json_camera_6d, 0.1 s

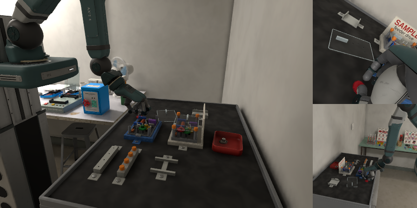R -67 46 784, 12 88 46, 91 9 -40, 4, tips 18 33 106, 18 61 108, 7 43 74. Base. Camera 315, 1 -94 -33
{"arm": {"position": [-0.067, 0.046, 0.784], "rotation": [0.392, -0.467, 0.792, 0.912, 0.086, -0.401], "gripper": 0.004, "thumb": [0.018, 0.033, 0.106], "index": [0.018, 0.061, 0.108], "middle": [0.007, 0.043, 0.074]}, "base": [0.000, 0.000, 0.000]}

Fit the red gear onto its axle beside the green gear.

{"arm": {"position": [-0.066, 0.053, 0.787], "rotation": [0.392, -0.468, 0.792, 0.912, 0.084, -0.402], "gripper": 0.004, "thumb": [0.018, 0.033, 0.106], "index": [0.018, 0.061, 0.108], "middle": [0.007, 0.043, 0.073]}, "base": [0.000, 0.000, 0.000]}
